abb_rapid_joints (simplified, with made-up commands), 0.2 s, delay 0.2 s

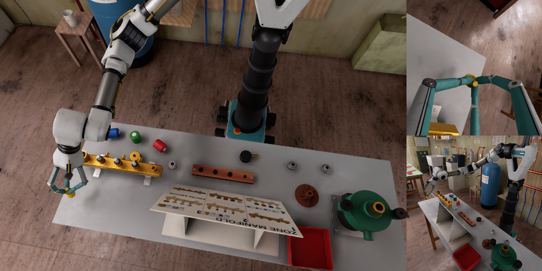R joints 34 49 -30 74 34 -66 104, 690 -615 96, 45 -28 -85, -12 -96 25, 6, tips 0 -10 198, 7 5 198, -8 6 198. Torso joints 471. Base. Camera 825 -108 947, -44 -9 -89, -18 98 -2
MoveAbsJ [34.1,48.6,-29.8,74.0,33.6,-66.0,104.0], v10, fine, tool0;
g_MoveTo 6.0;
Set_thumb [0.0,-10.0,198.4];
Set_index [7.0,5.1,198.3];
Set_middle [-7.7,5.8,198.5];
Set_torso [471.1];
Set_base [0.0,0.0,0.0];

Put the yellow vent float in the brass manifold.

MoveAbsJ [23.1,60.4,-20.9,95.2,41.2,-78.7,113.8], v500, fine, tool0;
g_MoveTo 5.2;
Set_thumb [0.0,5.0,192.7];
Set_index [-10.6,-5.6,189.9];
Set_middle [9.3,-7.2,189.6];
Set_base [0.1,-0.1,0.0];
